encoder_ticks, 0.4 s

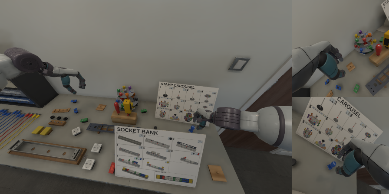R joints 117 77 -122 132 -148 60 -95, 553 -343 895, -1 0 -100, 98 -17 -1, 35, tips 21 30 153, 34 86 155, 9 86 154. L joints 108 79 -84 108 83 -56 12, 688 432 1085, 0 0 -100, -94 33 0, 36, tips 21 -30 153, 34 -86 155, 9 -86 155. Torso joints 487. Base. Head 0 42. Camera 194 0 1459, 74 0 -67, 0 -100 0
3376,2929,658,3551,368,2734,970,35,21,30,153,34,86,155,9,86,154,3279,2946,1091,3279,2989,1414,2186,36,21,-30,153,34,-86,155,9,-86,155,487,0,0,2048,2048,2527

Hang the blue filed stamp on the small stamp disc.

3329,2893,656,3530,318,2726,1020,33,21,30,153,34,84,155,9,85,154,3279,2947,1091,3280,2989,1414,2187,36,21,-30,153,33,-86,155,9,-85,155,487,0,0,2048,2047,2526
